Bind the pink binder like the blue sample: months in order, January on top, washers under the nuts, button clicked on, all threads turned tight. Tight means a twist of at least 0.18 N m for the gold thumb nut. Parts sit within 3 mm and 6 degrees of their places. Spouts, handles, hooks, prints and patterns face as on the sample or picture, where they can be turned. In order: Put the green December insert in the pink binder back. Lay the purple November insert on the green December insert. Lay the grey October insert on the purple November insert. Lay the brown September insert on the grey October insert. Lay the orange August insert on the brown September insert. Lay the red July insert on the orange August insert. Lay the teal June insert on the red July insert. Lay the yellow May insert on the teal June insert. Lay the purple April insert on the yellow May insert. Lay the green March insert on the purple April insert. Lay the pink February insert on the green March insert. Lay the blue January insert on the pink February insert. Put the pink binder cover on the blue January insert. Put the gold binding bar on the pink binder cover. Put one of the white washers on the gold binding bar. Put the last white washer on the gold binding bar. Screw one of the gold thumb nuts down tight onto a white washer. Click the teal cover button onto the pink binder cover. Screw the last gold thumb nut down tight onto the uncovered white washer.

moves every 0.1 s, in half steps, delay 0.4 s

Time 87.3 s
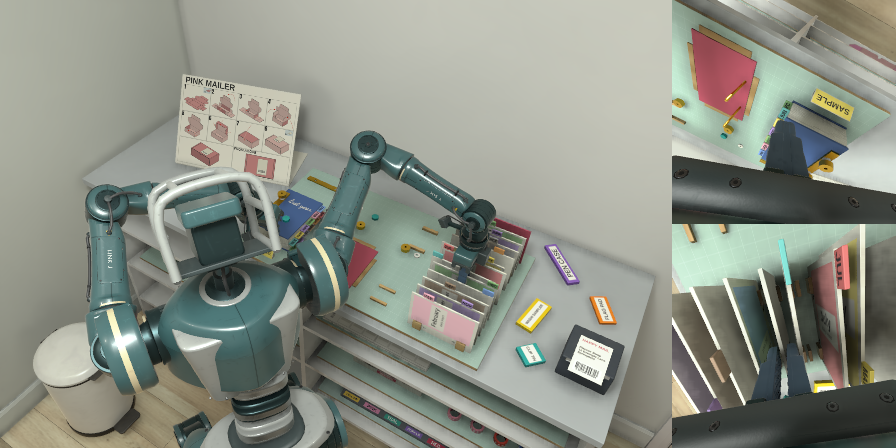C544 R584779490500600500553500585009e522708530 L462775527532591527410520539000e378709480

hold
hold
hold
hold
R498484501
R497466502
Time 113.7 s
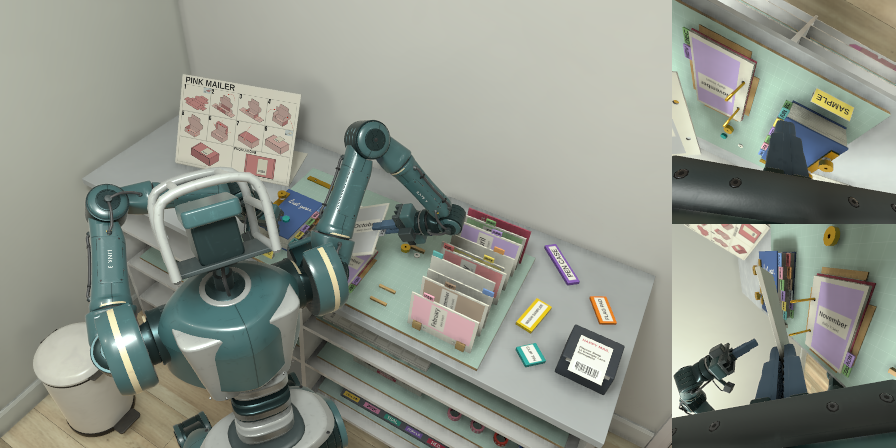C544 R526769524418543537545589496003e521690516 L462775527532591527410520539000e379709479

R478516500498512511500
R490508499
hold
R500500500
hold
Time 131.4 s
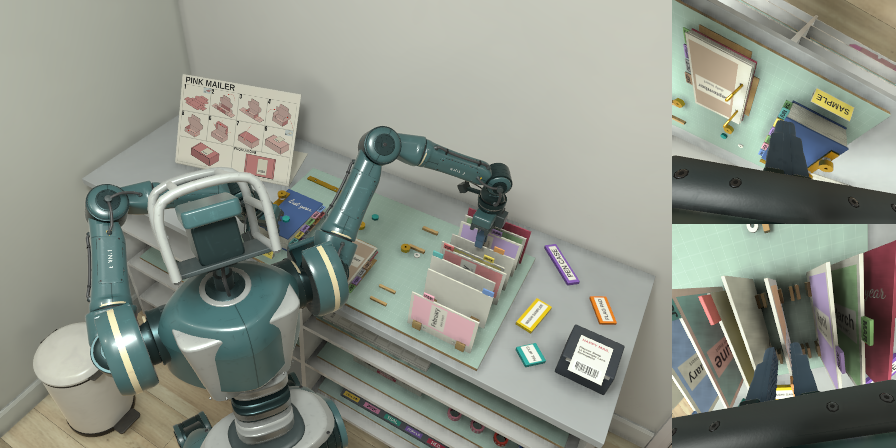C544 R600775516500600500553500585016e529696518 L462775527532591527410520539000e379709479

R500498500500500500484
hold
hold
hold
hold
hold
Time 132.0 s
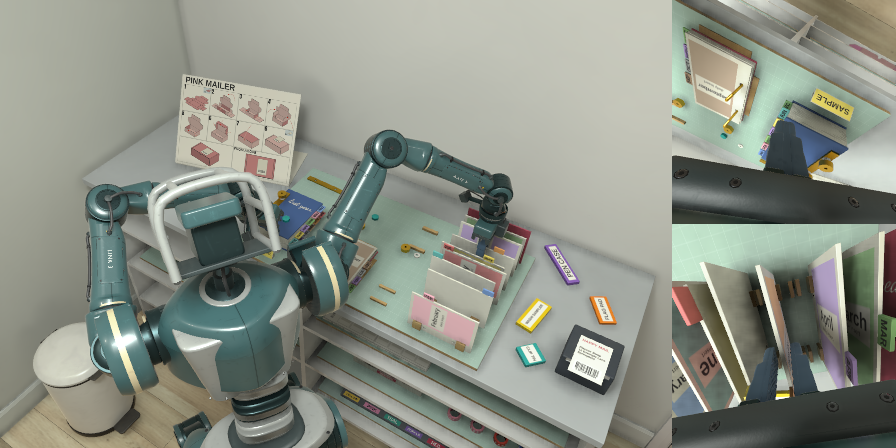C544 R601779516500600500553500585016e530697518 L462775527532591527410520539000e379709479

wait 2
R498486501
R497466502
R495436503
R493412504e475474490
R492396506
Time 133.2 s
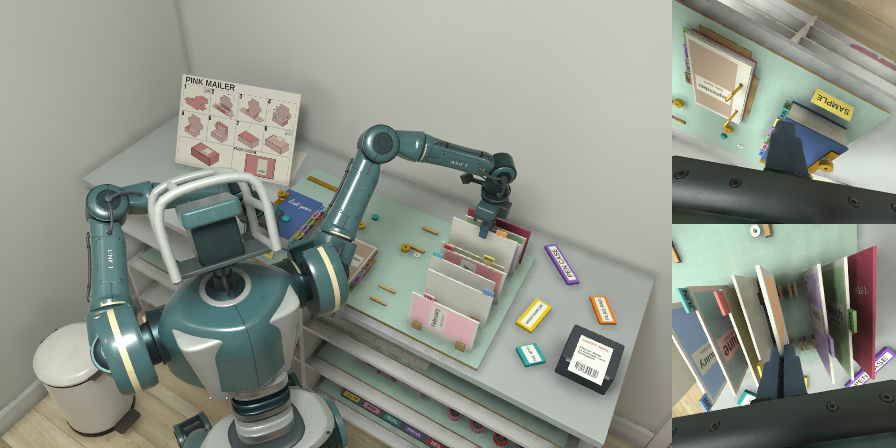C544 R599758517500600500553500585003e524692516 L462775527532591527410520539000e379709479

R464470511515484505500
R453476512522478505500
R443480516525476505500e460472486
R439482516528474506500e460474486
R436492516528474506500e459472477
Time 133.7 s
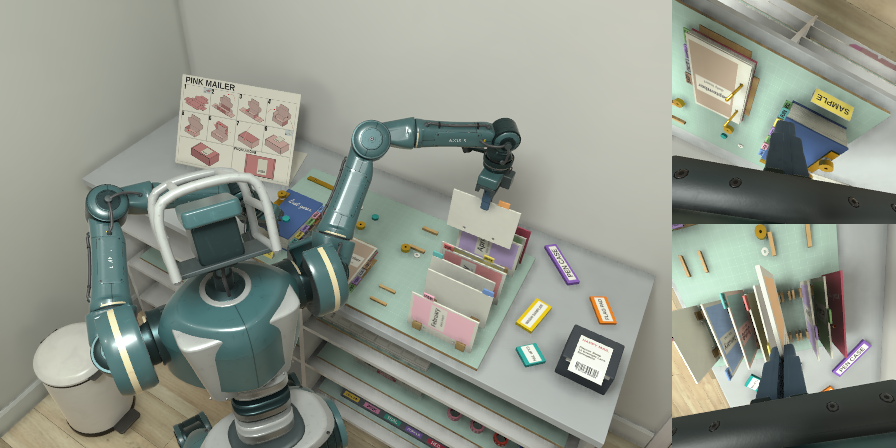C544 R595739519499600504550497587003e519687514 L462775527532591527410520539000e379709479

R432500513528472506500e460468469
R431508512526472507500e462476475
R431512512526474507500e465488490
R433520511529474507500e472490490
R433526508528474506500e479486483
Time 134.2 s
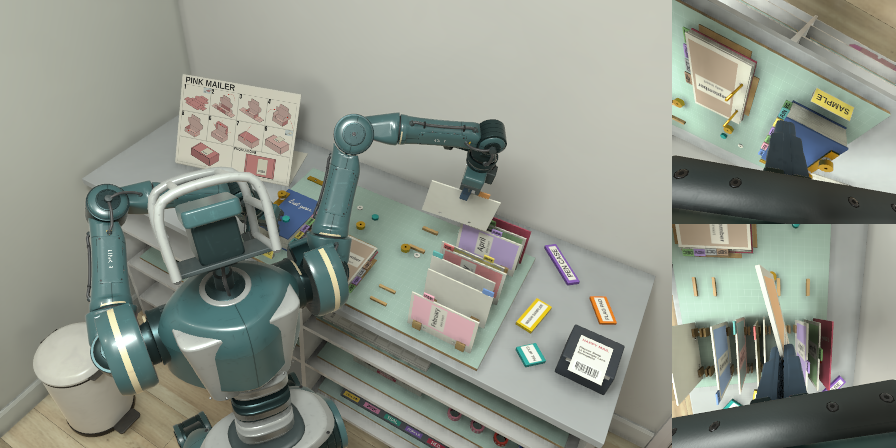C544 R579736522491596527529477593003e508679508 L462775527532591527410520539000e379709479

R437532506528472506500e486492493
R440536506528472506500e493498497
R441538505526474507500e502498496
R443538504526474507500e509502503
R446540502528474506500e519502500
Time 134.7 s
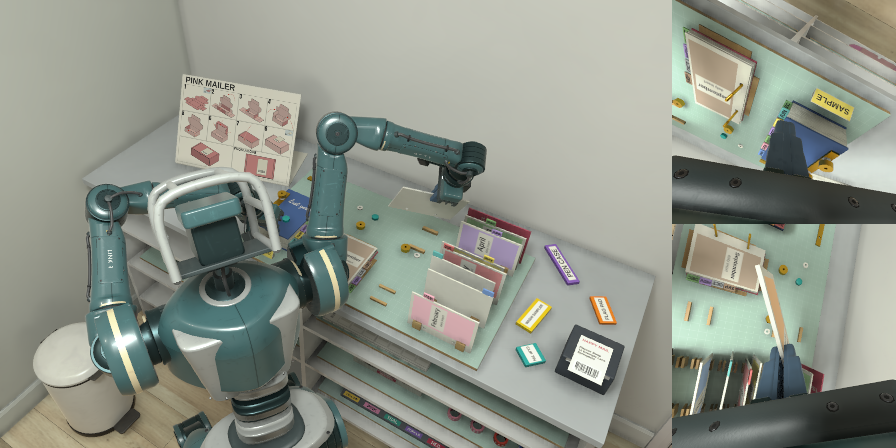C544 R561741525476586546508455589003e501676504 L462775527532591527410520539000e379709479

R448544501528472506500e531500492
R450542500528472506500e535508503
R450542500528474506500e540512510
R451544501528474506500e544516509
R454542499528472506500e547524517
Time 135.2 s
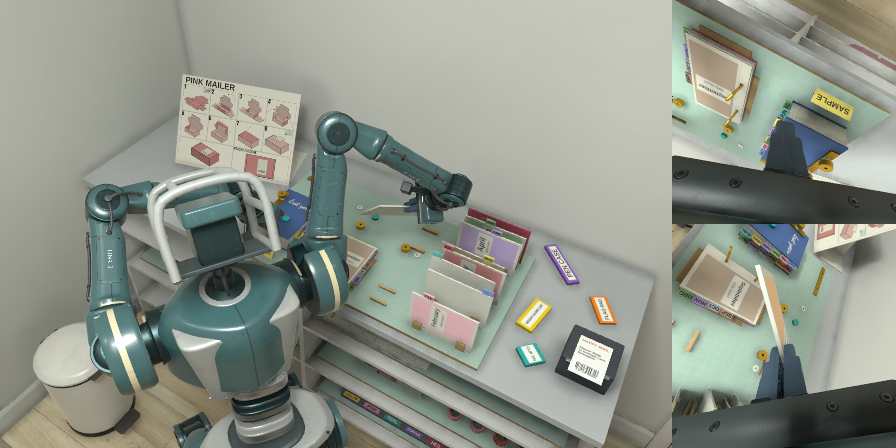C544 R547750526461573556493436577003e502676504 L462775527532591527410520539000e379709479

R456542498528472506500e555526514
R453542498528474506500e557522506
R450542497528474506500e551532516
R450542497527474504500e549538523
R451542499525474505500e551536512
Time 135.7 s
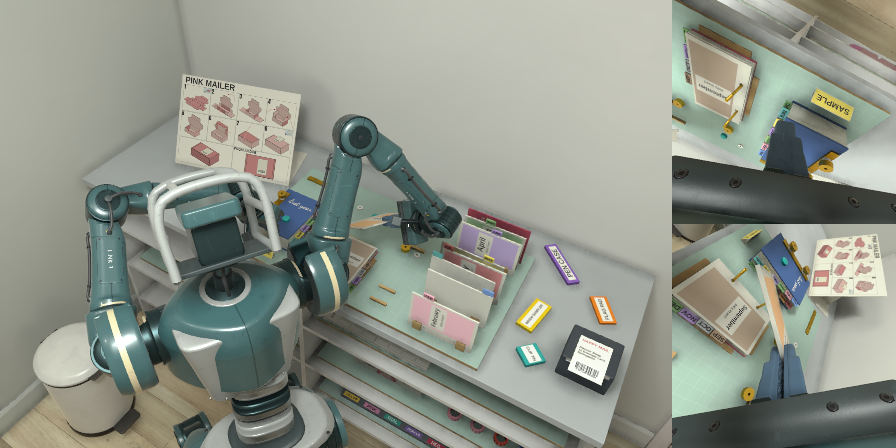C544 R533763525440553560479417552003e516681507 L462775527532591527410520539000e379709479

R456536498525476505500e552532502
R467526498519482504500e535528506
R479518497511488502500e518522512
R489510498504494499500e506512508
R497502499e501504504
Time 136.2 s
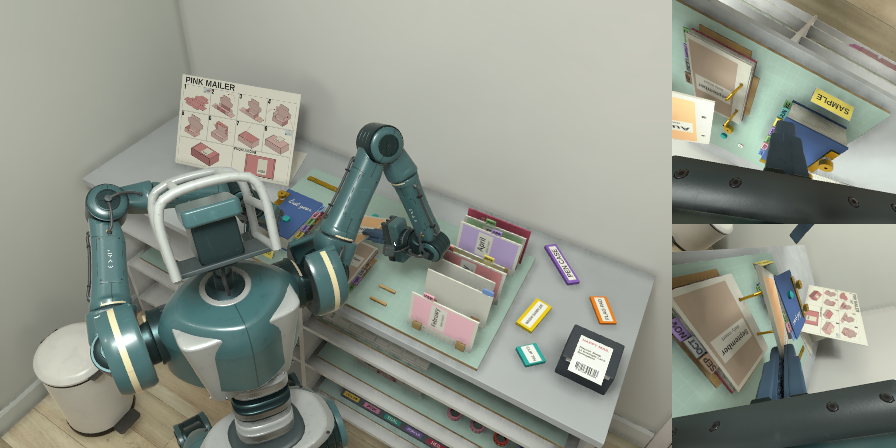C544 R520774525424534555475406524003e530690510 L462775527532591527410520539000e379709479

hold
hold
hold
R500506500500498500500
R501512497
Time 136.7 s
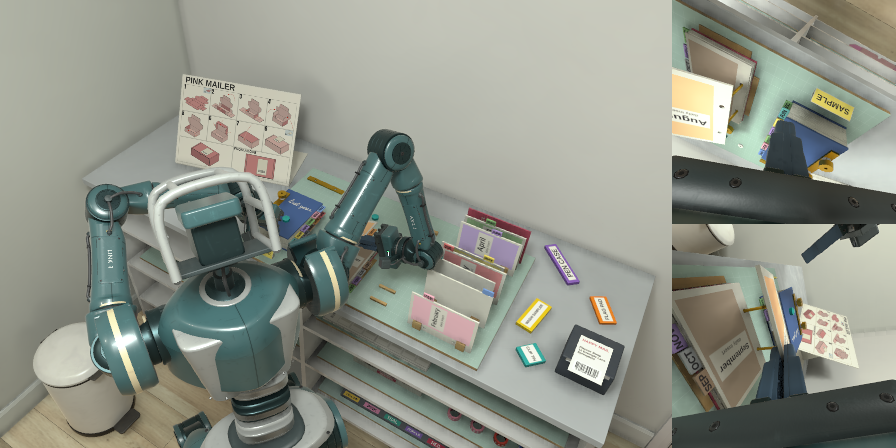C544 R516777524419530551475404515003e532693512 L462775527532591527410520539000e379708479

R501514497497498499500
R500514500496498498500
R498512501497500495500
R498510501497500495500
R498506501
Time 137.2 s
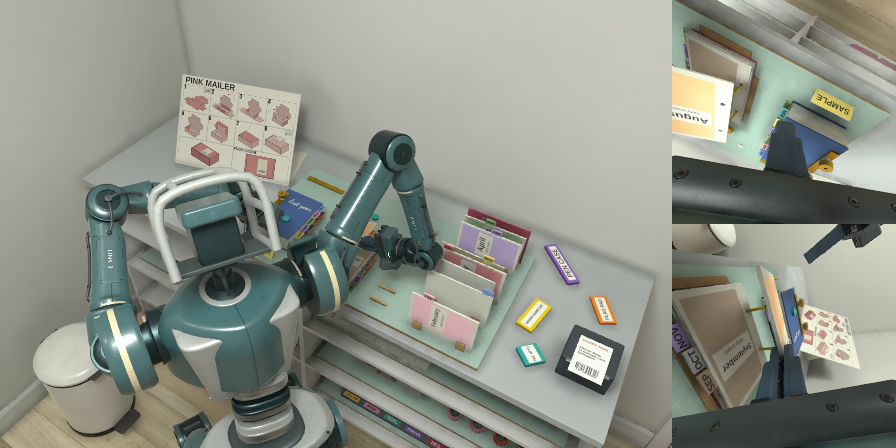C544 R516779524419530550474405516003e533694512 L462775527532591527410520539000e379709479

hold
hold
hold
R500510500498500497500
R498520501494500492519
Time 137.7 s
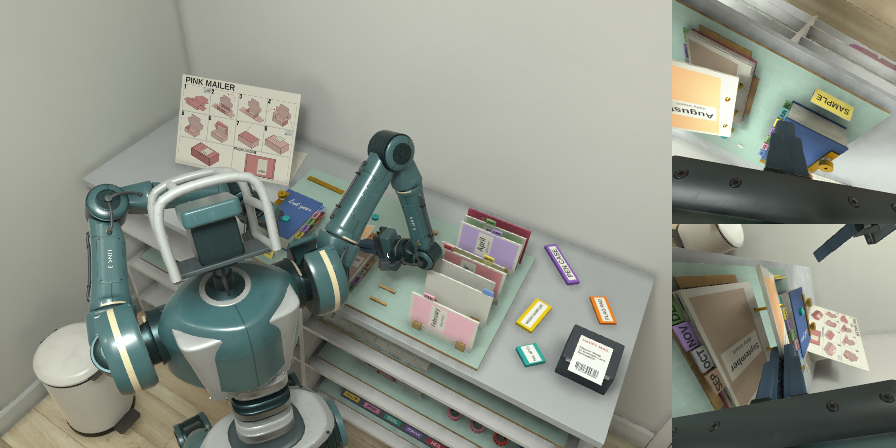C544 R516782524420534549471406517003e533695513 L462775527532591527410520539000e379709479

R499532498490502485500
R502540496486502478500
R506546494485500477500
R512544492486500478500
R518532488488500482500
R523516485491502487487
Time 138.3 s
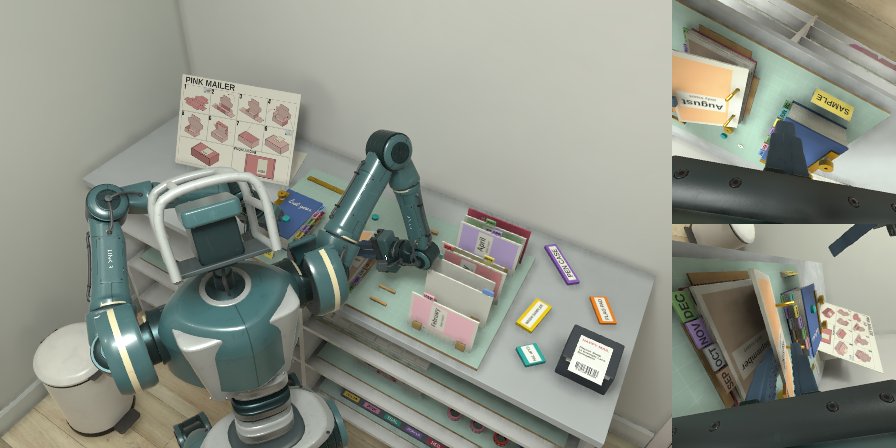C544 R516788524424545547462411524022e531695515 L462775527532591527410520539000e379709479

R524500486492504491500
R524488489491506494500
R526474495488514493500
R524462501485524495500
R526454502481530496500
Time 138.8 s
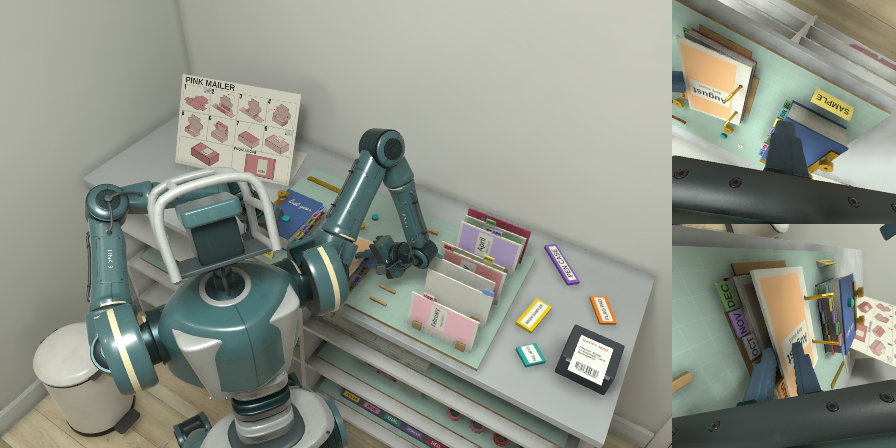C544 R521794521432560543450420533011e527696518 L462775527532591527410520539000e379709479

R532452501478530495500
R536452500478532495500
R539456498479532497500
R543460496479532497500
R546462494478532495500
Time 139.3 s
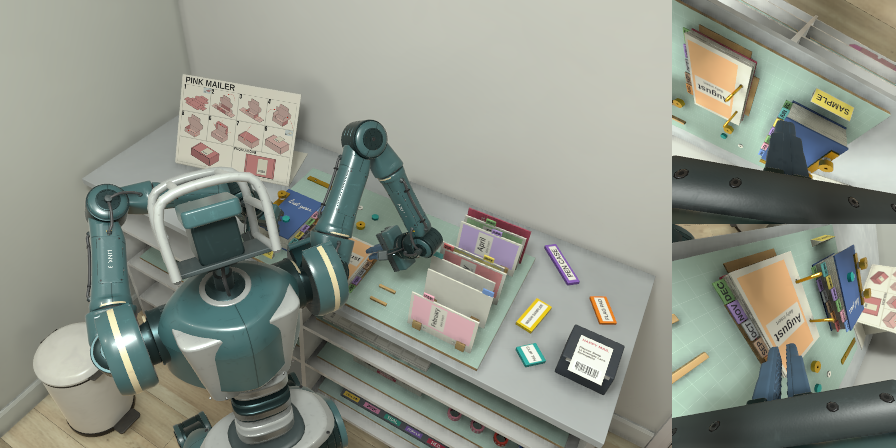C544 R528784521445570546455429554008e514689518 L462775527532591527410520539000e379709479

R548464492478532495500
R549466491478532495500
R553470489478532495500
R553472486478530495500
R553474486481532496500
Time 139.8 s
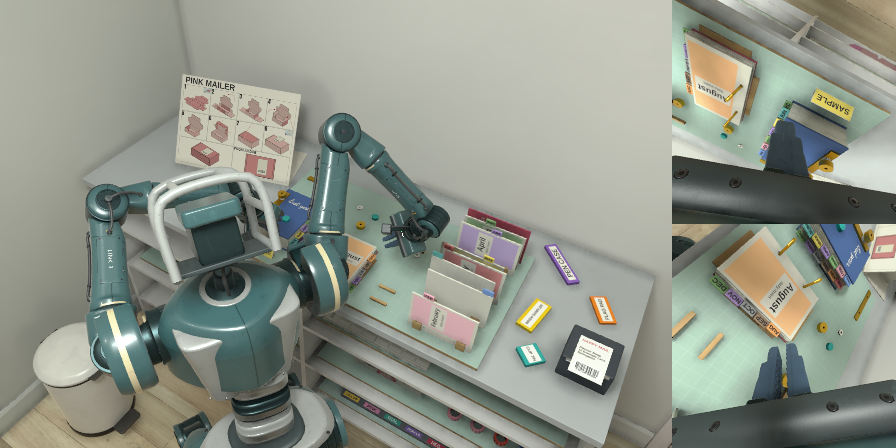C544 R539773520462581545472444578008e502688520 L462775527532591527410520539000e379709479

R555478485480532494500
R557482484478532495500
R557484484478532495500
R560486482478532495500
R562488481478532495500
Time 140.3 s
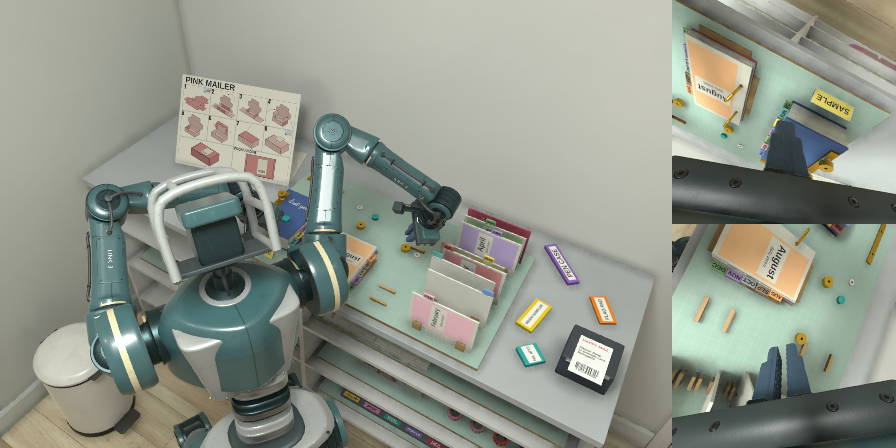C544 R554766516478590537496462592008e500692524 L462775527532591527410520539000e379709479

R562492481478532495500
R561496479480532494500
R561502479480530494500
R559508480478530495500
R556512483478530495500
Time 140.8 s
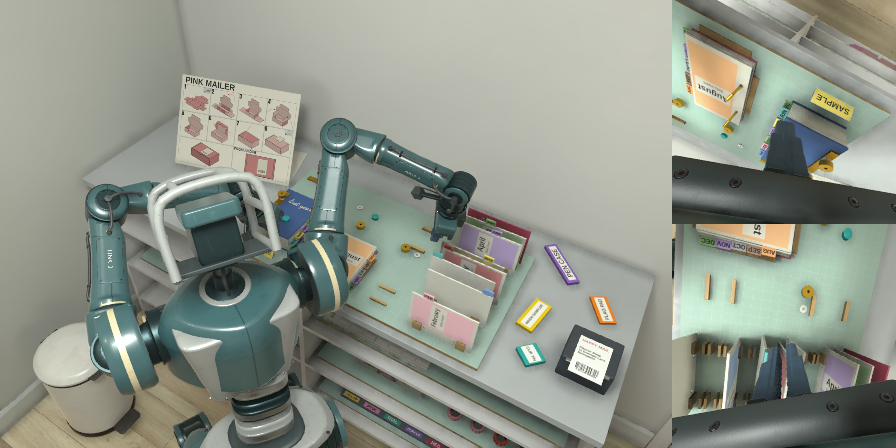C544 R569762512490597522522481596008e506699529 L462775527532591527410520539000e379709479

R549514484481530496500
R537510487488522496500
R525506491491514497500
R511502495
hold
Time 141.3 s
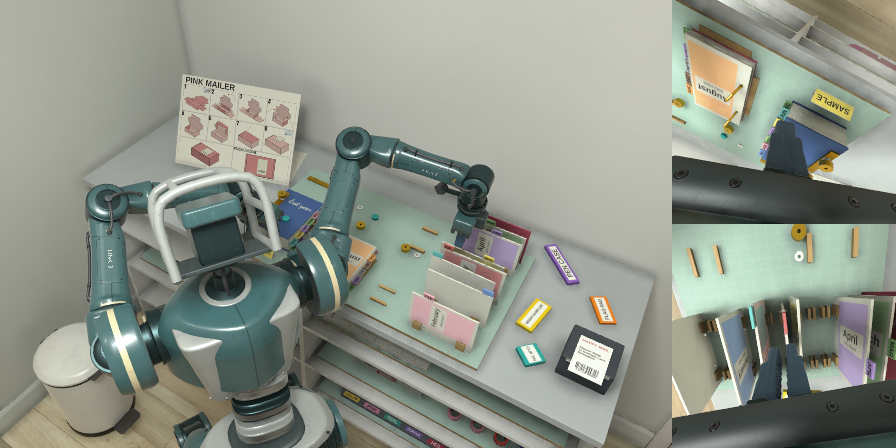C544 R584764507498600504548497588008e515709532 L462775527532591527410520539000e379709479

hold
R505512497e505496497
R512526492
R514536488
R514538488
R513538491
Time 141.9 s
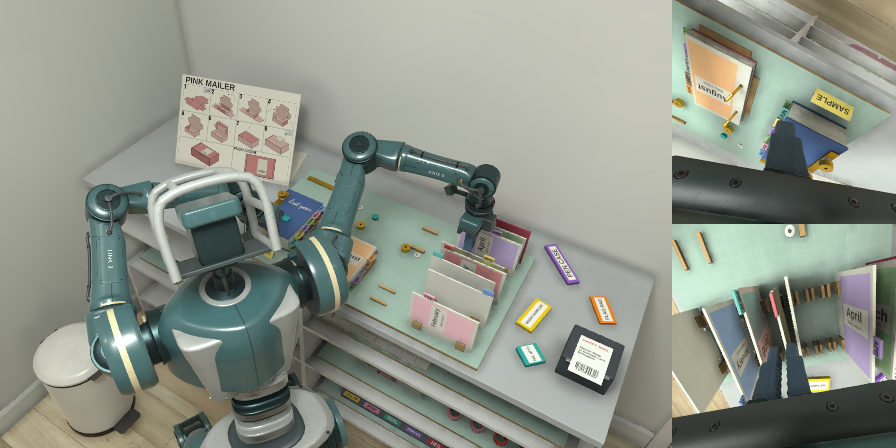C544 R588765506500600500553500585008e517711532 L462775527532591527410520539000e379708479

R510536493
R507534496
R505528497
R503518498
hold
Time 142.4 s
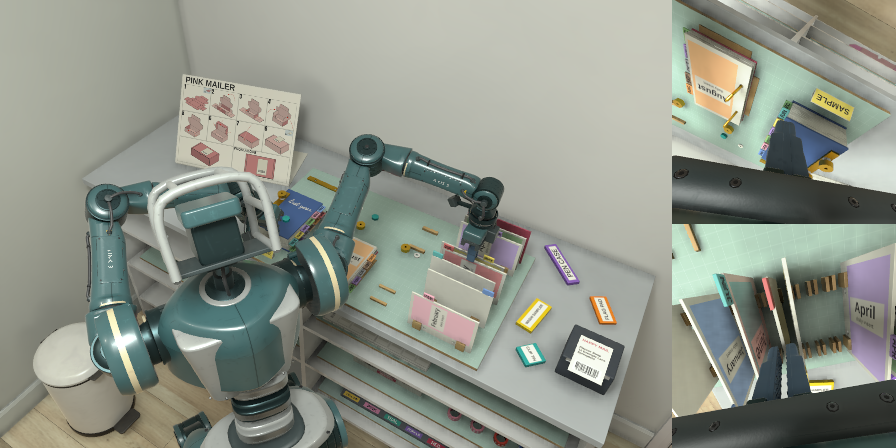C544 R591774504500600500553500585008e522713532 L462775527532591527410520539000e379708479

hold
R500498500500500500492
hold
hold
hold
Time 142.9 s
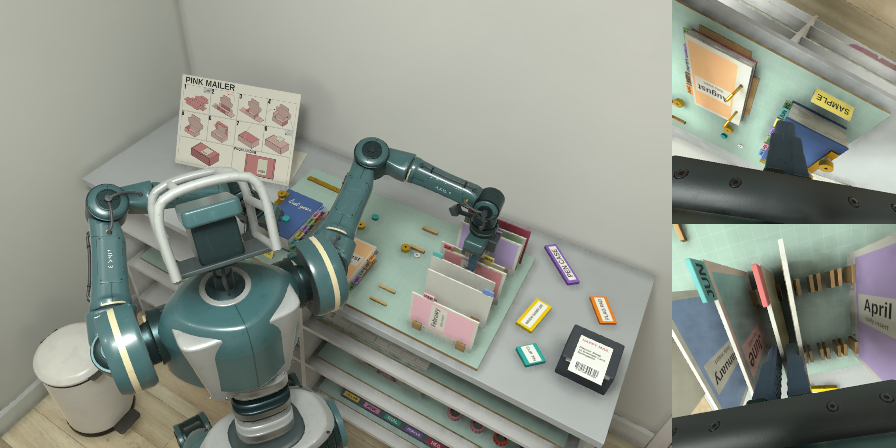C544 R592779503500600500553500585008e523715532 L462775527532591527410520539000e379708479

hold
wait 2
R497486499
R497466502
R495436503
R493412504500500500500e486472493
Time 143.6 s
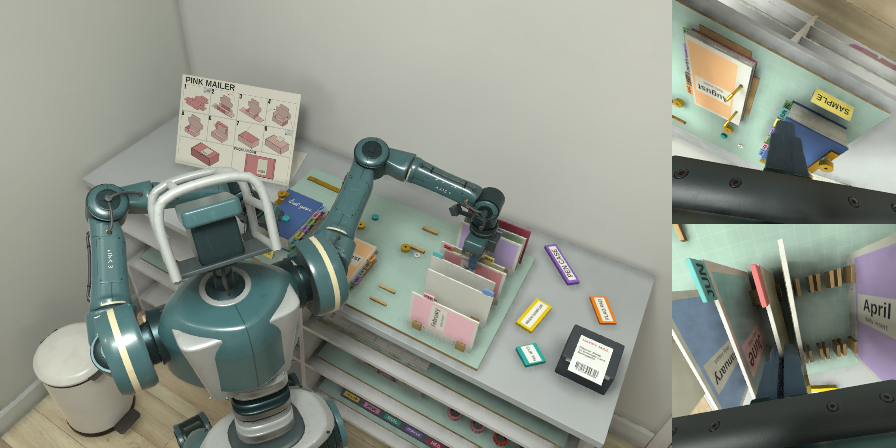C544 R592779503500600500553500585003e523714532 L462775527532591527410520539000e379708479

R492396506e483466489
R490392507e487466487
R492398506e490468485
R492408506
R487430506501502504500
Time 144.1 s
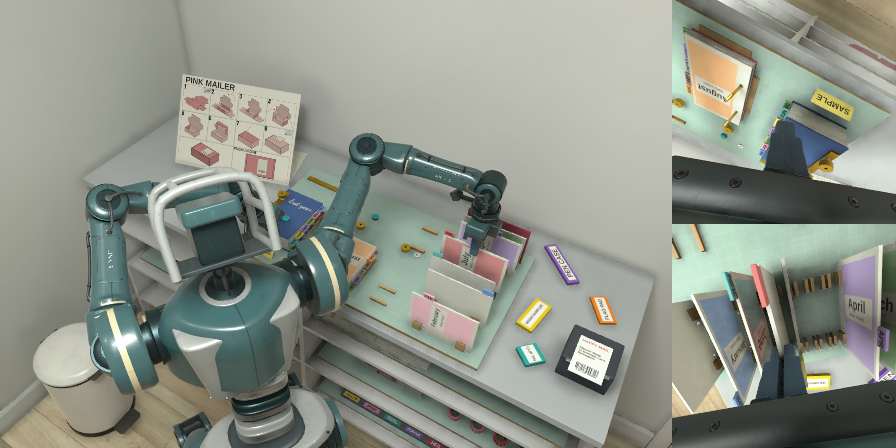C544 R591761504500600500553500585003e520709531 L462775527532591527410520539000e379709479

R479454509498508508500e491474487
R466472510497516517500e486470485
R452476515495520522500e483468485
R444478517495524525500e481466482
R440482518494526528500e477464477
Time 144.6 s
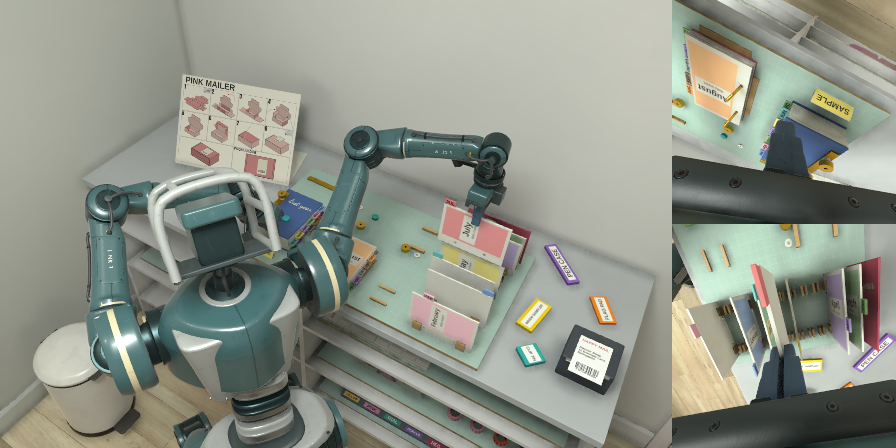C544 R587740505497600500555502583003e518702527 L462775527532591527410520539000e379709479

R437490517494526528500e477464477
R436500516494526528500e476466478
R434508517494528528500e476468478
R434514517494528528500e479470475
R436520516494526528500e483472475
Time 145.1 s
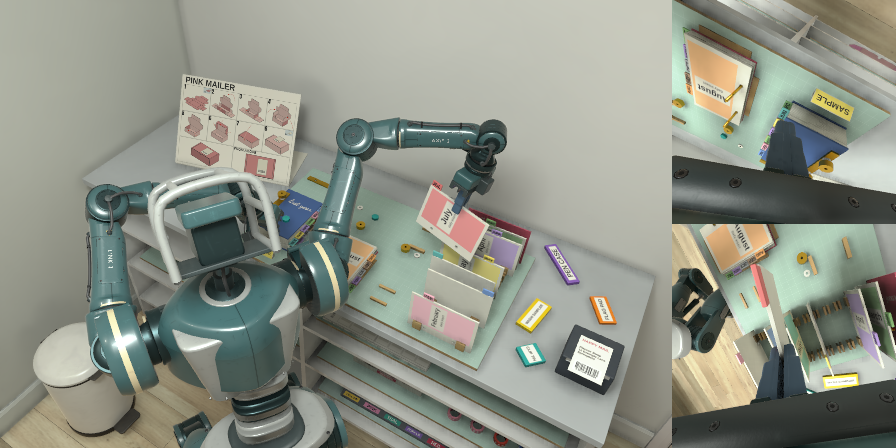C544 R573735509475597498570520569003e513693522 L462775527532591527410520539000e379709479

R439526516495526529500e489482483
R442530514494526528500e495484484
R445534515494526528500e497488488
R447538514494528528500e503488483
R449540514494528528500e508494490
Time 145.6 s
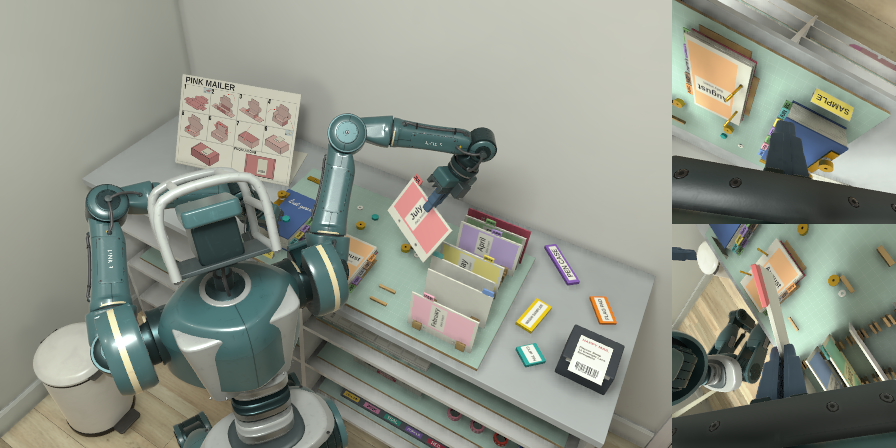C544 R556740513451587502577542549003e508686516 L462775527532591527410520539000e379709479

R453540512494526528500e510504501
R454542511494526528500e518502498
R457544511494526528500e524496489
R457542511494526528500e526502495
R460542512494528528500e525512505
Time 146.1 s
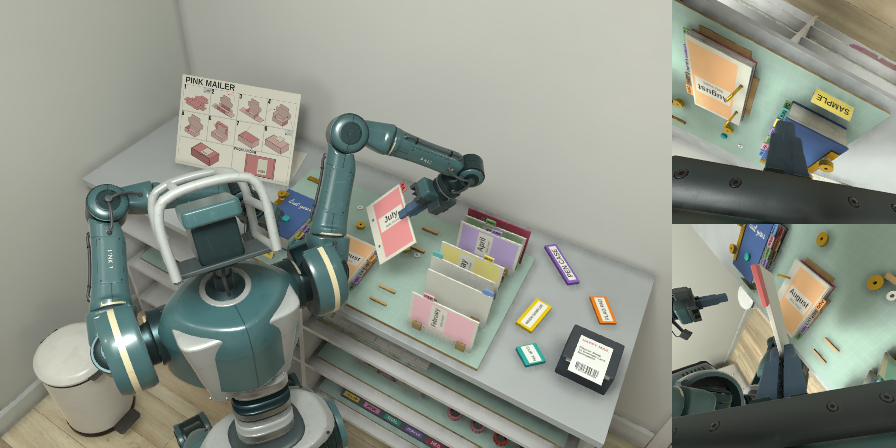C544 R542750517432573512573563527003e508684514 L462775527532591527410520539000e379709479

R461542514493528526500e527518511
R462542511493526526500
R462542511494526528500
R463542513494528528500
R461542514494526528500
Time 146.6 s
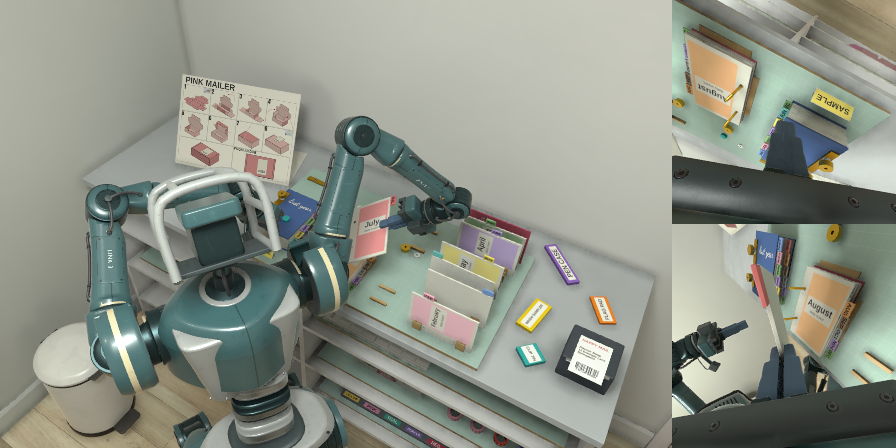C544 R530762520421555527558581506003e515686514 L462775527532591527410520539000e379709479

R460540512495526525500
R464538511494524523500
R475528509495518518500
R484518505498510511500
R492508503499506506500
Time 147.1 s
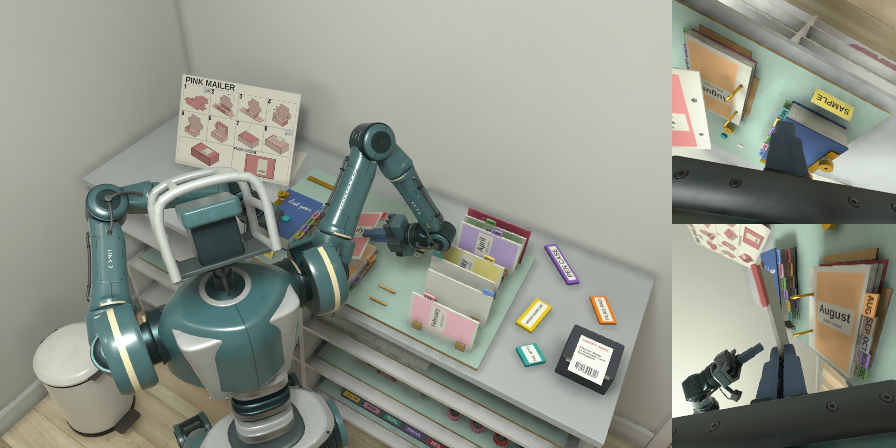C544 R520773523418536544536593490003e524692517 L462775527532591527410520539000e379708479

hold
hold
hold
R499504498
R499510498502500499500
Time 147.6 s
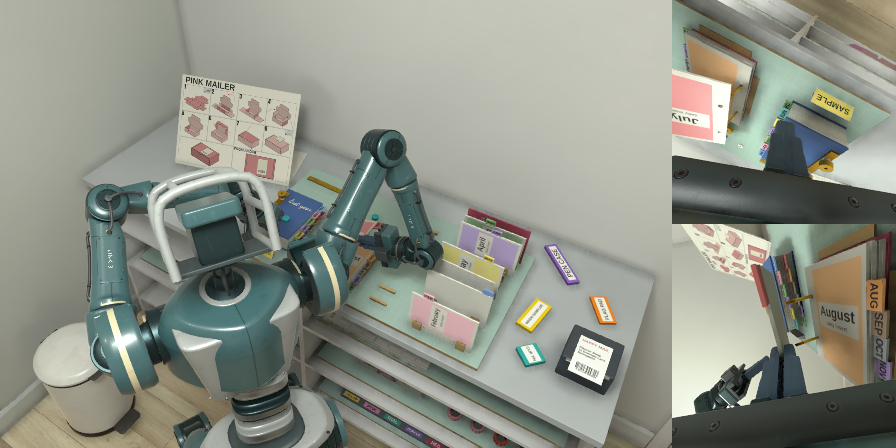C544 R516777525419530551525596484003e529696518 L462775527532591527410520539000e379708479

R499514498501500497500
R500514500497500495500
R498512501497500495500
R498512501497500495500
hold
hold
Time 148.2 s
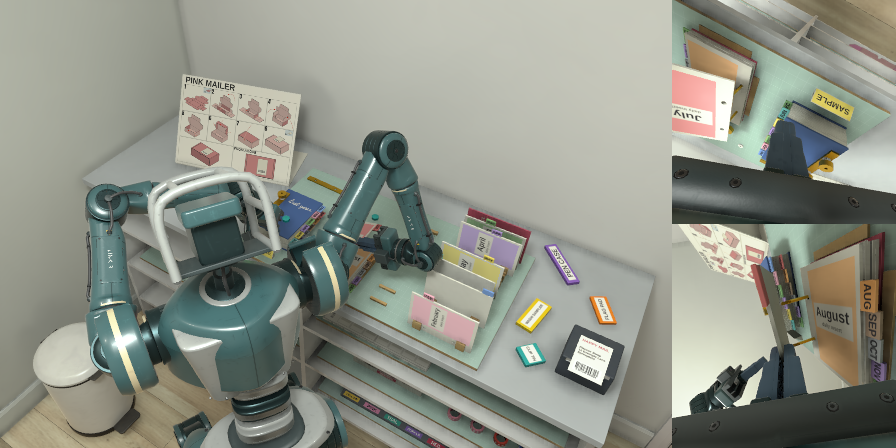C544 R516780524420531551527595484003e530697518 L462775527532591527410520539000e379708479

hold
R500508500498500497500
R497520499496500493519
R499532498490500485500
R502538496485500481500e482498509
R507540493484500479500
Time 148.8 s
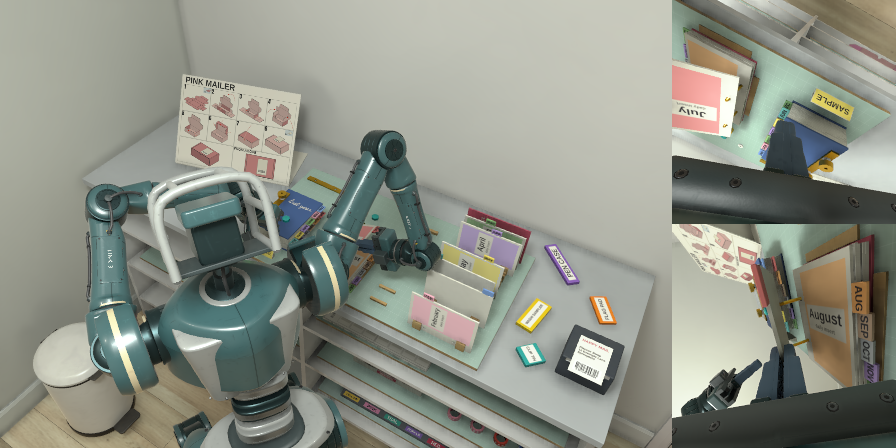C544 R515782524421535550530594482003e529697519 L462775527532591527410520539000e379708479

R512540490487500480500
R518530488488500482500
R523514485491500487494
R523498485495496489500
R523488487497490488500
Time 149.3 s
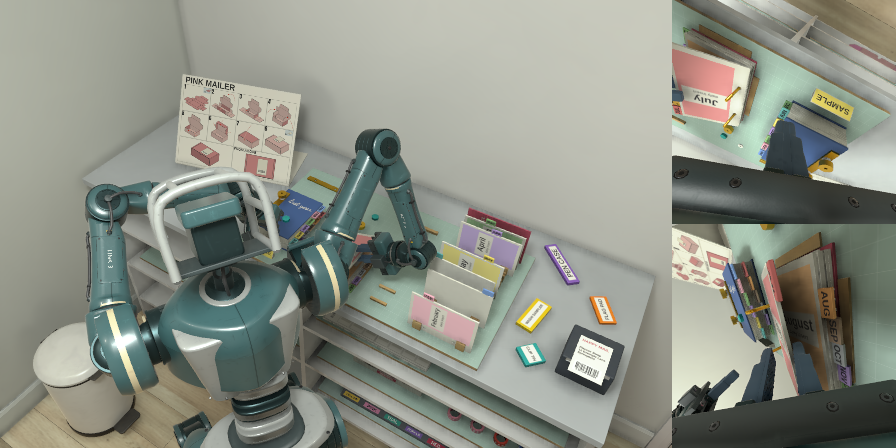C544 R517792523428552546544585472022e525698521 L462775527532591527410520539000e379709479

R518476491500482486500
R516464495502476482500
R517458493506472480500
R521456491506470480500
R525456491505468478500
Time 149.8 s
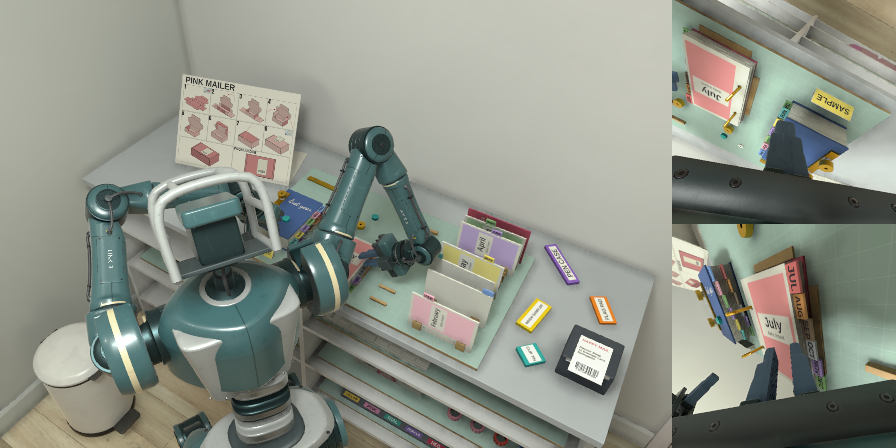C544 R522791520433563539557578472016e520697523 L462775527532591527410520539000e379708479

R529456490505468478500
R532458486503468479500
R536462486504470481500e478482485
R541464485506470480500e485482484
R541466482505468478500e486484485
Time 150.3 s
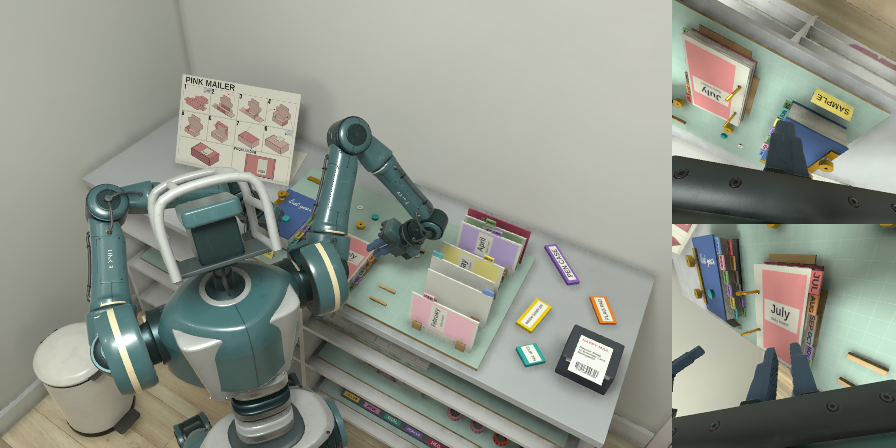C544 R528779518438575524576565494016e507691521 L462775527532591527410520539000e379709479

R543470481505468478500
R546472482505468478500
R550474481503468479500
R552478480503470479500
R555480478505470478500
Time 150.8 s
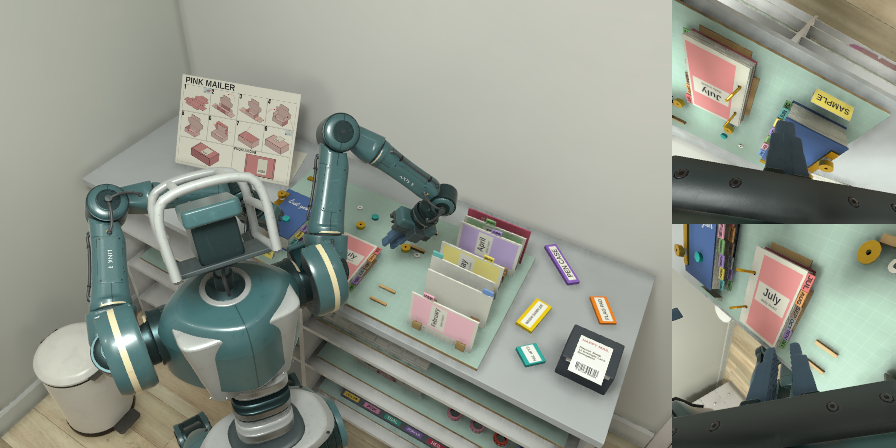C544 R539770513449585511585549520016e502686518 L462775527532591527410520539000e379709479

R555482478505468478500e510486482
R555486478505468478500
R557490477505470478500e512500497
R558494476505470478500e511510509
R558498479503470479500
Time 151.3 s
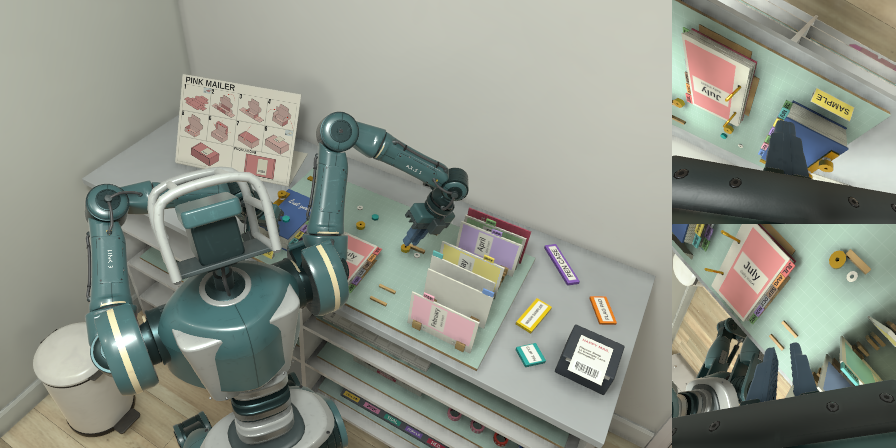C544 R553763508465594502583530546016e503684515 L462775527532591527410520539000e379709479

R556502480505468478500e516502499
R554508481505468478500e516510506
R551512483505470478500e515508505
R547512484504474481500
R534510487503480486500
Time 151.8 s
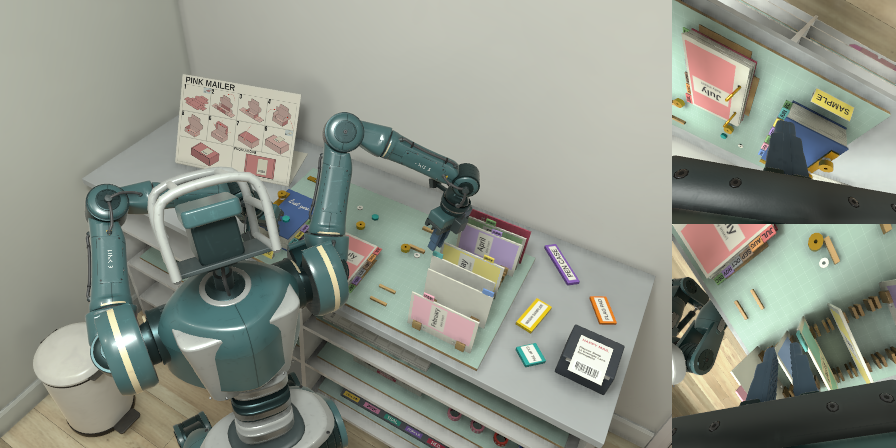C544 R568762502484599498571513569016e506684515 L462775527532591527410520539000e379709479

R522508493501486490500
R511504498
hold
hold
hold
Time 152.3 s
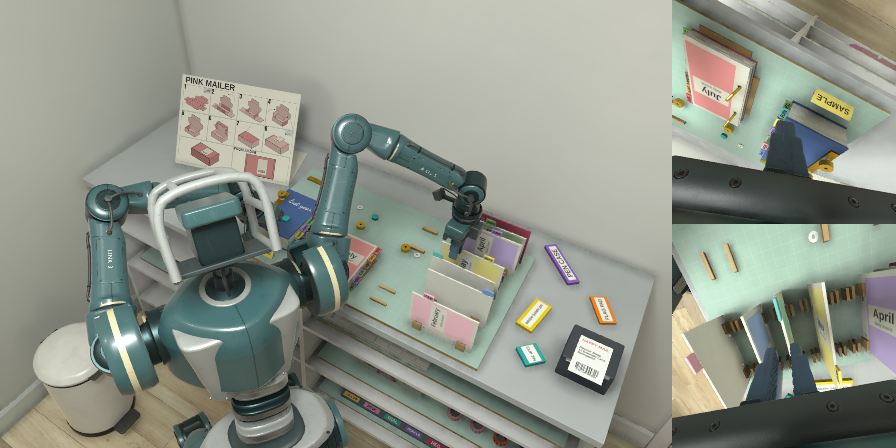C544 R579765499499600500556501583016e510684514 L462775527532591527410520539000e379709479

R503508498
R508520494
R515534490
R518544488502500499500e536506493
R517550489e538508492
R513548491e533510495
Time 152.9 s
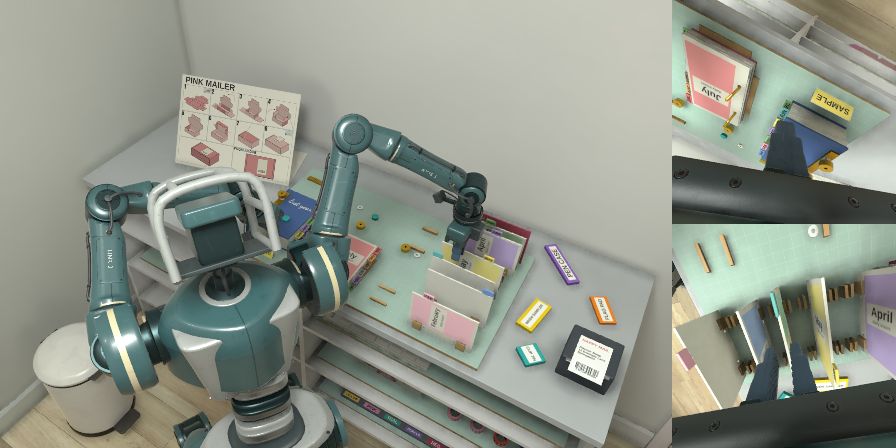C544 R580767498500600500555501583016e512685514 L462775527532591527410520539000e379709479

R508534494
R503520498
R502508499
hold
hold
